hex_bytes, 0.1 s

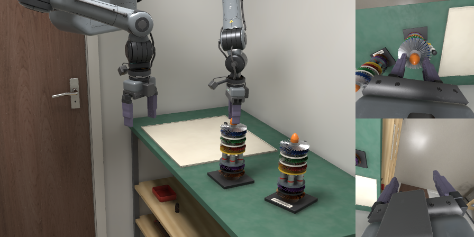R -111 537 1535, 0 100 0, -63 0 -78, 94. L 208 642 1839, 0 100 0, -13 0 99, 44. Base. Camera 893, 0 33 94, 100 0 0

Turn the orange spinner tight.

8008008008008008000007FD7FD72A80080080088D800800800
